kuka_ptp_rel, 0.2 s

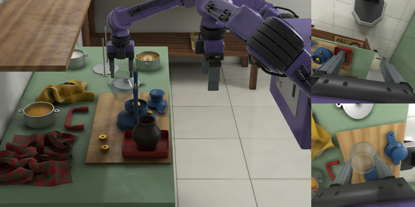R joints 117 45 33 61 -30 -82 -66, 593 -469 133, 0 0 -100, -100 2 0, 57. L joints 135 18 78 108 102 99 -128, 343 -18 332, 0 0 -100, 0 100 0, 94. Torso joints 733. Base. Camera 569 1257 972, -5 -87 -49, -100 6 0

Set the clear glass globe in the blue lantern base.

R: PTP_REL {A1 0.13, A2 -0.02, A3 -0.04, A4 0.11, A5 0.01, A6 -0.04, A7 0.11}
R: GRIP(51.0)
